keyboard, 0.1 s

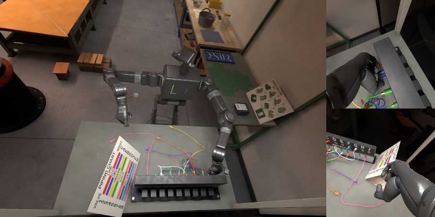R -87 893 489, 36 93 -6, -14 -1 -99, 15, tips 17 26 106, 17 68 108, 7 43 74, -10 40 66, -22 39 60. L 496 1059 209, -39 85 -36, -90 -43 -3, 2, tips 15 -34 107, 19 -57 109, 6 -45 62, -10 -42 56, -22 -42 51. Base. Camera 2057, 12 81 57, 99 -15 0

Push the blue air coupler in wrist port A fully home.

R> s1 L> f1 w1 x2
